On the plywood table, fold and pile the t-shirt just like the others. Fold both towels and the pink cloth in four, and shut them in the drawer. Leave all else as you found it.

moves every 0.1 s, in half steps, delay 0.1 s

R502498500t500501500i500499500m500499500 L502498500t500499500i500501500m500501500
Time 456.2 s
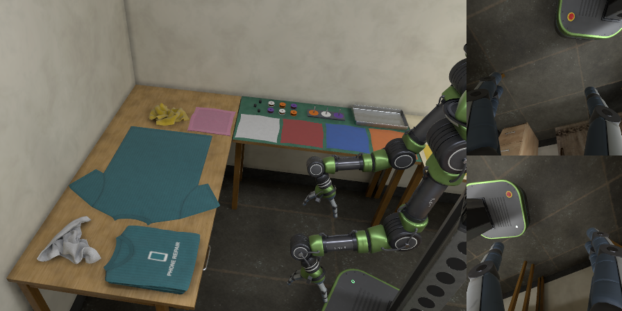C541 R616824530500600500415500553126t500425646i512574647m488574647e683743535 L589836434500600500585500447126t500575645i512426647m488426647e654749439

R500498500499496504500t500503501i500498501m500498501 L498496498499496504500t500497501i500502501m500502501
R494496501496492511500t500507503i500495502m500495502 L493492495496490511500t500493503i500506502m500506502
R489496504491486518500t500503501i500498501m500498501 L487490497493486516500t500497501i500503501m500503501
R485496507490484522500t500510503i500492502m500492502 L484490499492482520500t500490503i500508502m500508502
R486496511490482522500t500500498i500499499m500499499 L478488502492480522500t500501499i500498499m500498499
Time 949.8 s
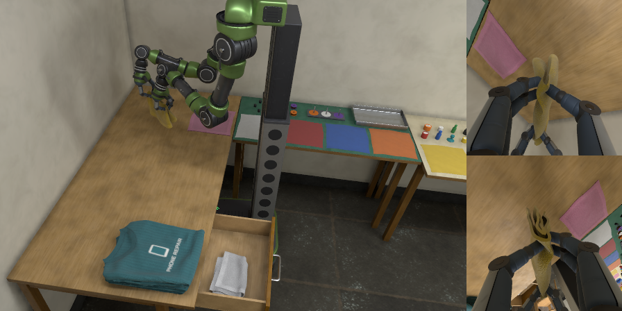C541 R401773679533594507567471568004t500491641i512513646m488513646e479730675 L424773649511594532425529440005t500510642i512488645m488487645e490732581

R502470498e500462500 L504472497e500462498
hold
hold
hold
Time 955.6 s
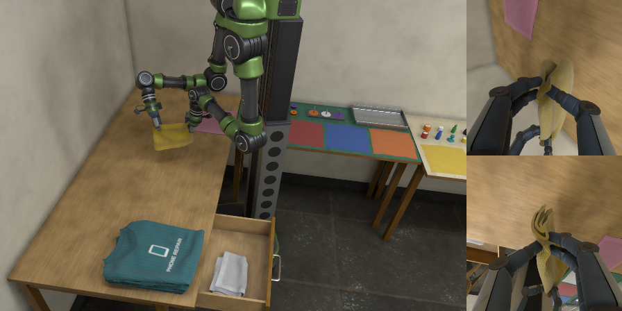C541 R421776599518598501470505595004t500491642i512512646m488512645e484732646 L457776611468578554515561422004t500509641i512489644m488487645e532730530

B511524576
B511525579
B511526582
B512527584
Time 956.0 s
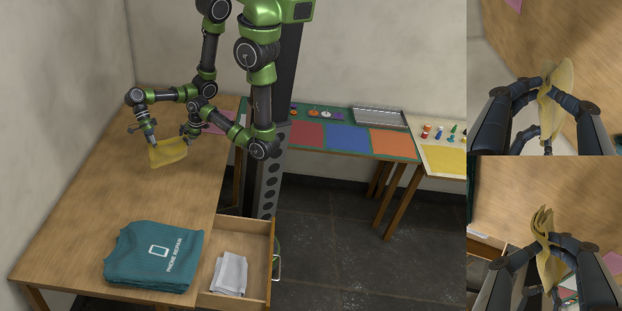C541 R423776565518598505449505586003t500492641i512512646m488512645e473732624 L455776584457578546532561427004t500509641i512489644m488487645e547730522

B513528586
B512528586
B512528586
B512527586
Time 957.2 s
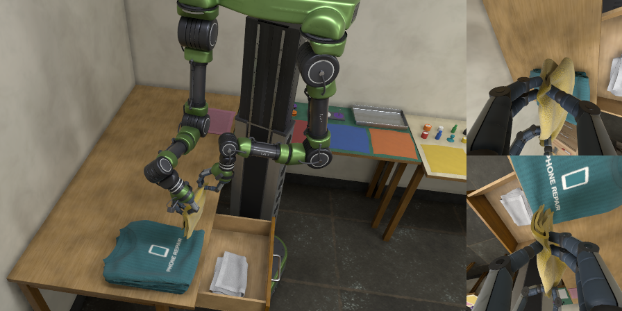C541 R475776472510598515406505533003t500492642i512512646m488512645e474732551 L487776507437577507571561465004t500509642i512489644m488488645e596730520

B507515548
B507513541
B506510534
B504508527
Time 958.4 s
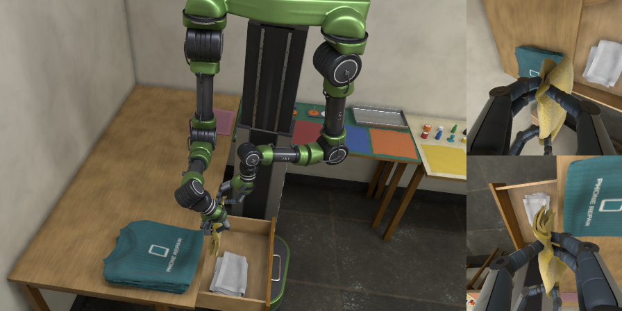C541 R497776456507598517401505515003t500492642i512513646m488512646e482732535 L503776493437578495576561479004t500509642i512489644m488488645e607730524

hold
hold
hold
hold
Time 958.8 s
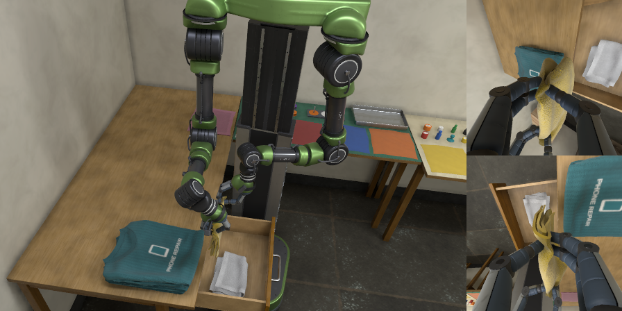C541 R498776456507598517401505515003t500492642i512513646m488512646e482732535 L503776492437578495576561479004t500509642i512489644m488488645e607730524

hold
R500502502 L500502502
R500510502e500510500 L500510502e500510500
R500522502e500524500 L500522502e500524500
R500538502e500540498 L500538502e500540500
R500554502e500550500 L500554502e500550500
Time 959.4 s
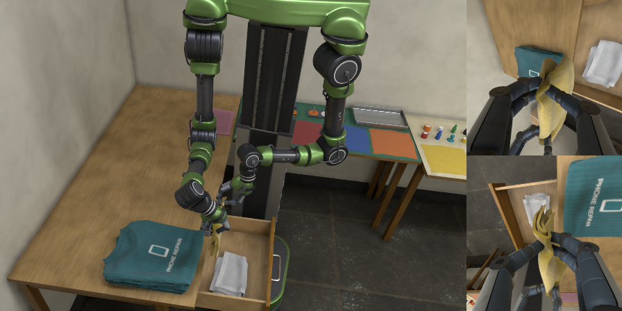C541 R498778456507598517401505515003t500492642i512513646m488512646e482734535 L503778492437578495576561479004t500509642i512489644m488488645e607733524

R500564502e500554500 L500564502e500554500
R500564502e500556500 L500564502e500556500
R500558500e500556500 L500560502e500556500
R500554502e500556498 L500556502e500556500
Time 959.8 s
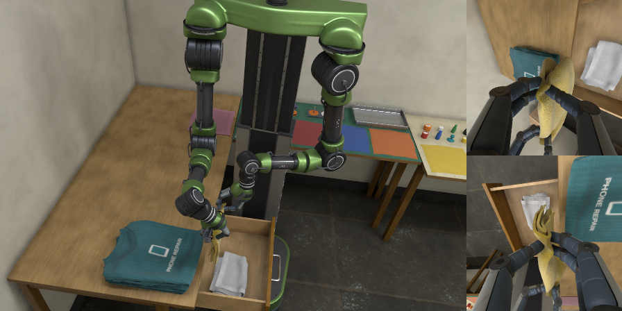C541 R497789456507598517401505515003t500492642i512513646m488512646e482743535 L503788492437578495576561479004t500509641i512489644m488488645e607742524

R500552502e500556498 L502554502e500556500
R500552502e500556498 L500552502e500556500
R502556502e500556498 L500554502e500556500
R502554500e500556498 L500554502e500556500
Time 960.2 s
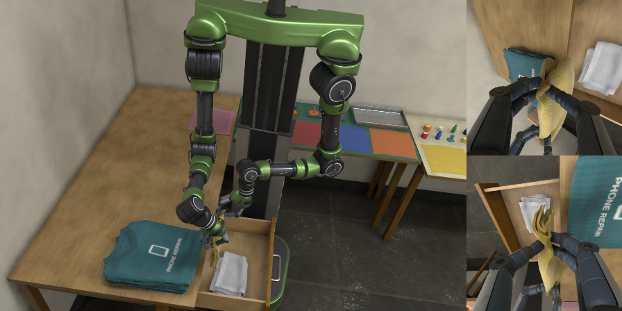C541 R497797456507598517401505515003t500492642i512513646m488512646e482752535 L503797492437578495576561479004t500509641i512489644m488488645e607751524

R500556500e500556498 L500556502e500556500
R500554502e500556498 L500554502e500556500
R500554502e500556500 L500554502e500556500
R500546502e500556498 L500548502e500556500
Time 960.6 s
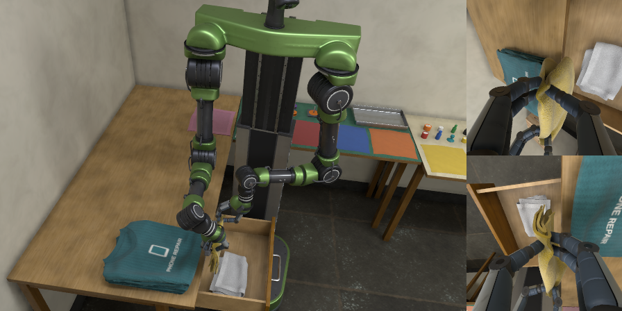C541 R498807456507598517401505515003t500492642i512513646m488512646e482761535 L503806492437577495576561479004t500509641i512489644m488488645e607760524

R500534502e500550498 L500534502e500550500
L500518502
hold
hold
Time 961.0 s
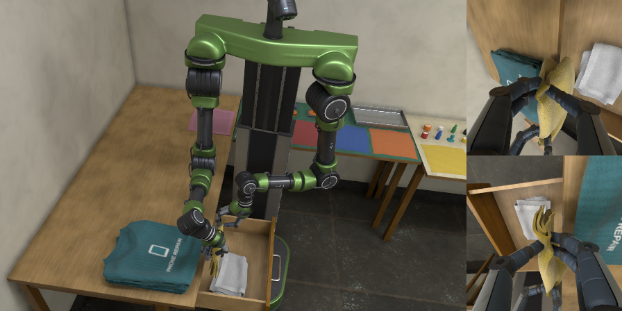C541 R497812456507598516401505515003t500492642i512513646m488512646e482768535 L503812492437577495576561479004t500509641i512489644m488488645e607767524

hold
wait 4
R502506500 L500508502500498498500
R504514499500498498500 L500516502499496496500
R504524497501496496500 L498524500497496495500
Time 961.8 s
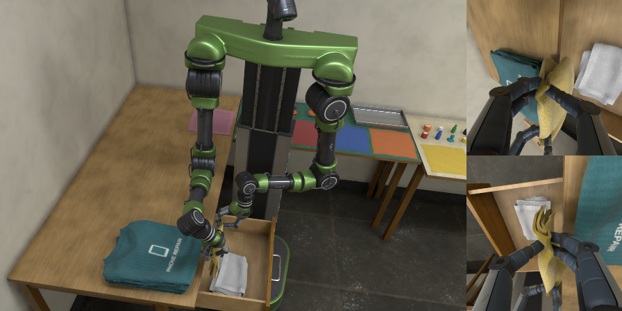C541 R498813456507598517401505515003t500492642i512513646m488512646e482768535 L503812492437578495577560479004t500509642i512489644m488488645e606767524

R503530495501494496500 L498530500496494493500
R503536495501494496500 L498536498496494491500
R504538497501494496500 L498540500496492491500
R502542500t500516492 L498542500496494489500
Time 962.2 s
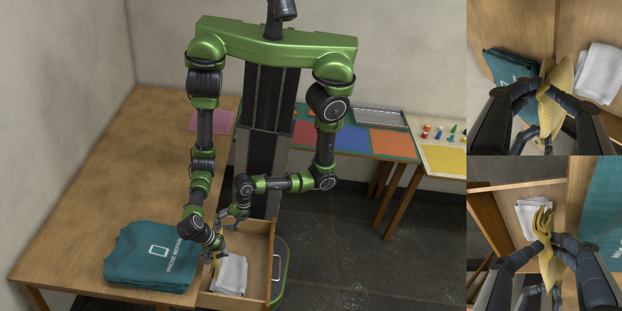C541 R498818455509598518401507512003t500492642i512513646m488512646e482767533 L503818492441580492580557480004t500509642i512489644m488488645e604767523

R500544500 L498544502498496490500
R500544502 L500544502498496488500
R500542502 L500544502500496490500
R500540502 L500540502500498490500
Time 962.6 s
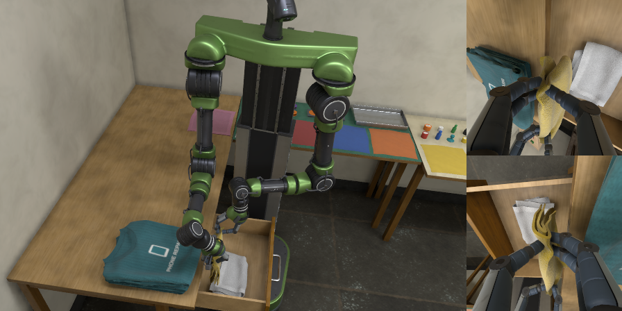C541 R498825455510598518401508511003t500492642i512513646m488512646e482767533 L503825492446583489584552481004t500509642i512489644m488488645e601767522

R500538502 L500536502500498490500
R500532502 L500532502
R500526500 L500526502499498494500
L500516502
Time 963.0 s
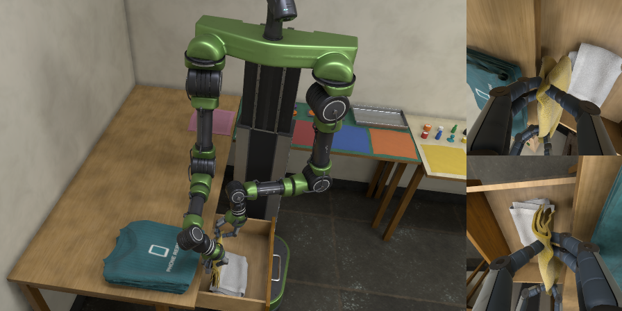C541 R498831455510598518401508511003t500492642i512513646m488512646e482767532 L503831492450586489586547482004t500509642i512489644m488488645e599768521

L500508502m500515494
L500502502500500498500
R502500502
hold
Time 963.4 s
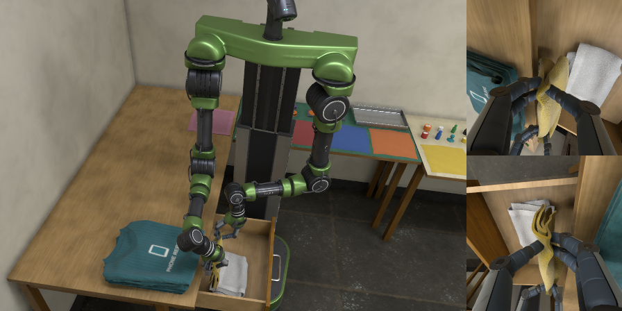C541 R498832455510598518401508511003t500492642i512513646m488512646e481767532 L502833492451587488587546482004t500510642i512489644m488488645e598768521

hold
hold
hold
hold
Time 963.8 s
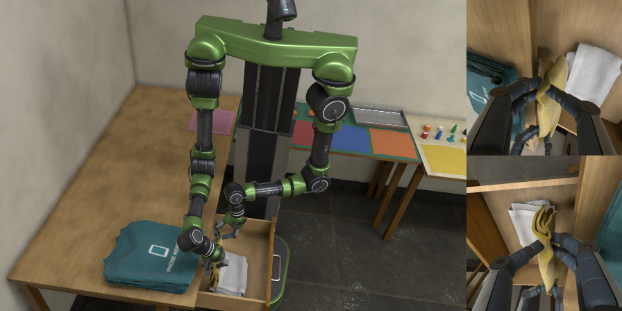C541 R498833455510598518401508511003t500492642i512513646m488512646e482767532 L502833492452587488587546482004t500510642i512489644m488488645e598768521

hold
hold
hold
hold
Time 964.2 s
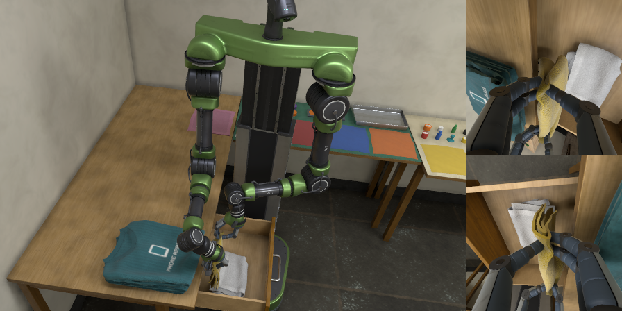C541 R498833455510598518401508511003t500492642i512513646m488512646e482767532 L502833492452587488587546482004t500510642i512489644m488488645e598768521

hold
hold
hold
hold
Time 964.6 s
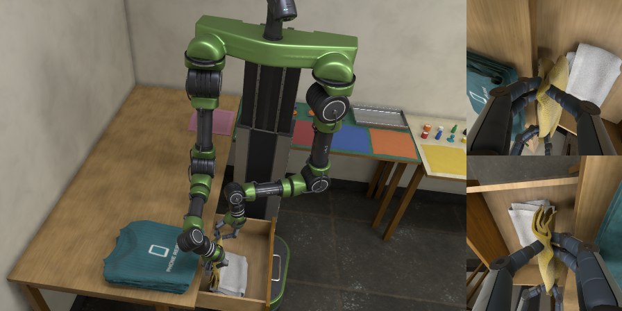C541 R498833455510598518401508511003t500492642i512513646m488512646e482767532 L502833492452587488587546482004t500510642i512489644m488488645e598768521

hold
R500504500 L502506502
R502510500 L502512502
R504516501 L505518503500498498500
R506518501 L507520503
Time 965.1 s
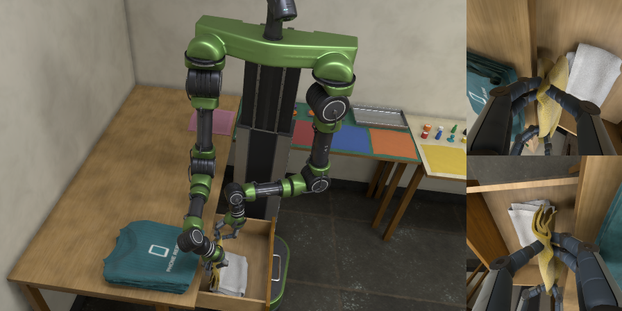C541 R498834455510598518401508511003t500492642i512513646m488512646e481767532 L503834492452587488587546482004t500510642i512489644m488488645e598768521

R508522500 L509522502499498496500
R510524500 L511524502
R512526500 L512524500499500496500
R515526501 L514526499499500496500
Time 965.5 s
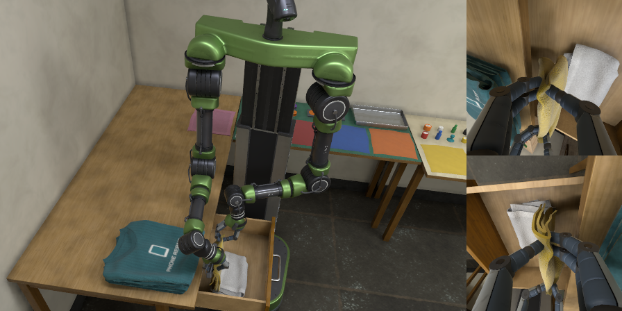C541 R500837455510598518401508511003t500492642i512513646m488512646e482767531 L504837492453588487588544483004t500510642i512489644m488488645e598768521

R516526501 L516528501499500494500
R520526500 L520526500499498494500
R524526499 L522526500499498494500t500484492
R528526498 L526526499499498494500
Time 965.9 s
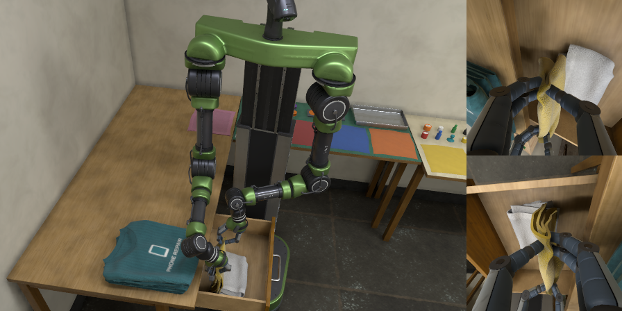C541 R502842454510598518401508511003t500492642i512513646m488512646e482767530 L507842491456589487589542483004t500510642i512489644m488488645e598768521

R530526498 L531526500501498494500
R532526498 L533526500501498494500
R532526498 L535526499501498494500
R534526497 L533526500498498492500
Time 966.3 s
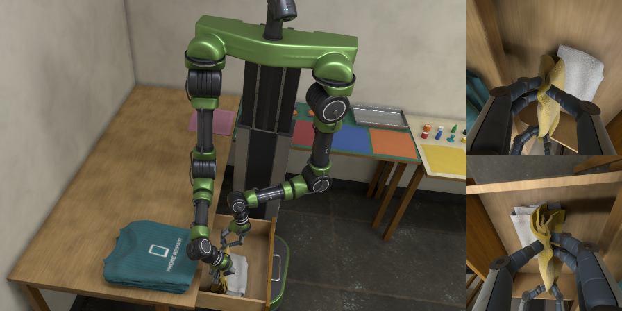C541 R507846454510598518401508511003t500492642i512513646m488512646e483766527 L511846491459590487591539484004t500510642i512489644m488488645e600768521

R532528498 L533528500498498492500
R532528498 L533528500498498492500
R532526498 L532528498499498494500i500513495
R530524498 L530526498499500494500
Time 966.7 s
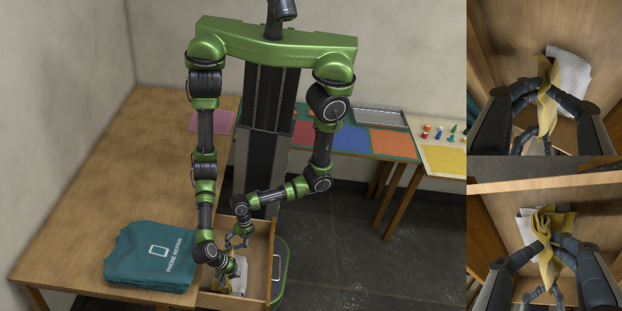C541 R512851453510598518401508511003t500492642i512513646m488512646e484766525 L517851490463592486592535484004t500510642i512489644m488488645e601767522

R522518500 L522518500t500483492
hold
hold
L500500502i500514494
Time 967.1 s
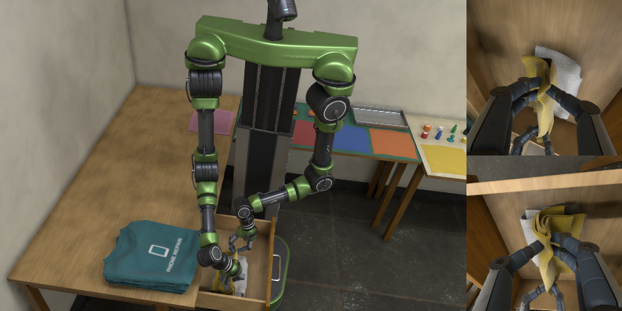C541 R516854453510598518401508511003t500492642i512513646m488512646e485765523 L520854490465592486593533484004t500510642i512490645m488488645e602767522

hold
hold
Lm500515493
hold
R498500500
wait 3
